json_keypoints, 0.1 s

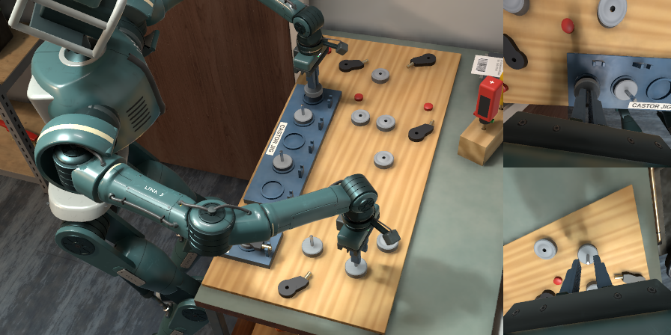R 597 -240 88, 0 -1 -100, -43 -90 0, 24. L 480 309 90, 0 1 -100, -44 -90 -1, 7. Base. Camera 598 -1097 1390, -15 64 -75, 99 9 -12
{"right": {"points": [596.4, -238.9, 208.4, 606.4, -219.9, 88.3, 587.3, -259.5, 88.5]}, "left": {"points": [480.1, 307.5, 209.5, 473.8, 296.6, 89.5, 485.4, 320.6, 89.6]}, "base": [0.0, 0.0, 0.000]}

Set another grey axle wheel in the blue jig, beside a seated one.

{"right": {"points": [596.4, -239.0, 208.4, 606.4, -219.9, 88.3, 587.3, -259.5, 88.4]}, "left": {"points": [477.2, 308.4, 195.5, 472.4, 300.4, 75.5, 481.1, 318.5, 75.6]}, "base": [0.1, 0.0, 0.000]}
